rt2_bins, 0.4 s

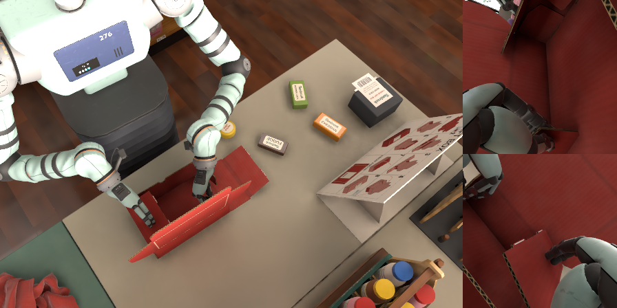R 417 -105 75, 30 7 -95, 93 19 31, 81, tips 12 -23 96, 15 95 100, 3 97 100. L 479 75 44, 36 15 -92, -57 82 -9, 0, tips 10 -34 103, 18 -42 105, 5 -43 104. Base. Camera 830 -90 1123, -36 25 -90, 55 83 1

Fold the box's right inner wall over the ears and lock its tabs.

0 128 131 122 114 173 158 0 128 130 129 128 126 129 128 126 130 128 128 128 128 128 128 255 128 128 128 128 128 128 128 128 128 128 128 128
